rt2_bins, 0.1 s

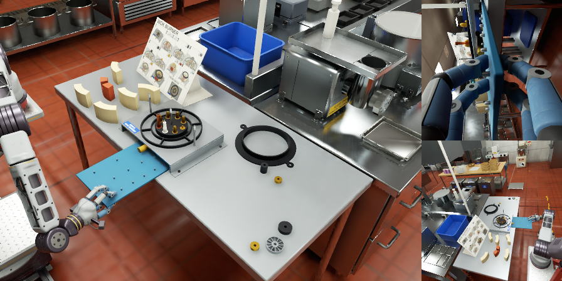R 382 -604 7, 95 30 -11, -11 -3 -99, 0, tips 18 -8 145, 18 9 145, -18 8 145, -18 -8 145. Base. Camera 39 -1474 1012, 52 55 -65, 74 -67 3

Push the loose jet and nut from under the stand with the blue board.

0 137 128 128 128 128 128 255 128 128 128 128 128 128 128 128 128 128 128 128 128 128 128
